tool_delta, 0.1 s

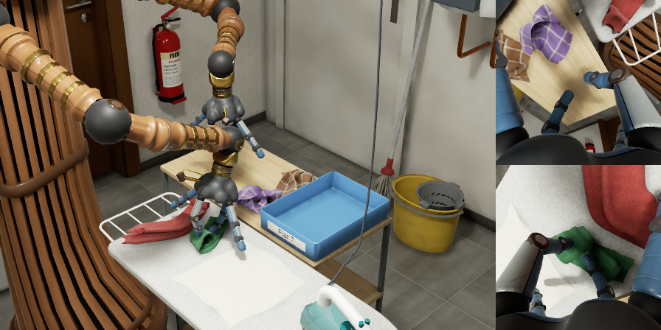R -149 1210 1638, -28 93 -25, 63 37 68, 31, tips 0 -26 179, 146 0 158, 0 25 179, -143 0 160. L -96 1086 1923, 0 100 0, -63 0 -78, 34, tips 0 27 179, 146 0 157, 0 -27 179, -146 0 158. Base. Camera 2124, -1 52 86, 100 2 0

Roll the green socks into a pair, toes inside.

R500504500485501501499t500500500m500501500r496500496 L500500500500500500501i500500500m500500500r500500500 B500500500
